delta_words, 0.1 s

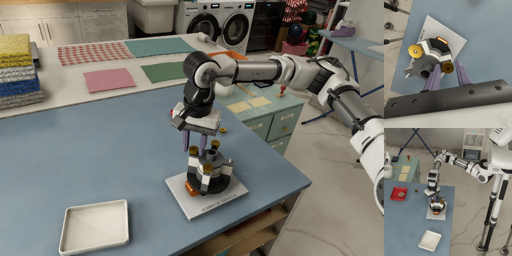R 37 439 500, 0 100 0, -95 1 30, 33. Base. Camera 582, 4 60 80, 100 -7 0

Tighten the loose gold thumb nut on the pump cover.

R right 0 ccw 30 B500500500
